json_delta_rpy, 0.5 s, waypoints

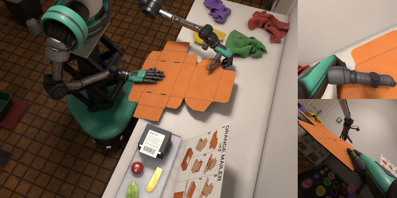R 383 -34 733, 69 11 -71, 69 19 70, 30, tips 57 104 74, 27 144 97, 4 154 102, -17 145 97, -40 123 85. L 734 118 846, 21 -25 -95, -98 -6 -20, 39, tips 103 18 75, 20 -35 107, 5 -37 105, -9 -35 102, -21 -38 93. Base. Camera 712 -935 2073, -19 50 -84, 93 36 0

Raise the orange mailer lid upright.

{"right": {"position": {"x": 1.0, "y": -0.8, "z": 0.4}, "rotation": {"roll": 0.0, "pitch": 0.0, "yaw": -0.1}, "thumb": {"thumb_x": -1.4, "thumb_y": 0.2, "thumb_z": 0.0}, "index": {"index_x": -0.1, "index_y": 0.0, "index_z": 0.0}, "middle": {"middle_x": 0.0, "middle_y": -0.8, "middle_z": 0.7}, "ring": {"ring_x": 0.0, "ring_y": -0.8, "ring_z": 0.6}, "little": {"little_x": 0.1, "little_y": 0.6, "little_z": -0.7}}, "left": {"position": {"x": -30.4, "y": 1.1, "z": -10.0}, "thumb": {"thumb_x": 0.0, "thumb_y": 0.0, "thumb_z": -0.1}, "index": {"index_x": -0.8, "index_y": -0.2, "index_z": 0.3}, "middle": {"middle_x": 0.0, "middle_y": 0.1, "middle_z": -0.1}, "ring": {"ring_x": 0.0, "ring_y": -0.1, "ring_z": 0.1}, "little": {"little_x": 1.4, "little_y": -1.0, "little_z": 0.8}}, "base": {"forward": 0.2, "left": -0.3, "turn_left": 0.0}}
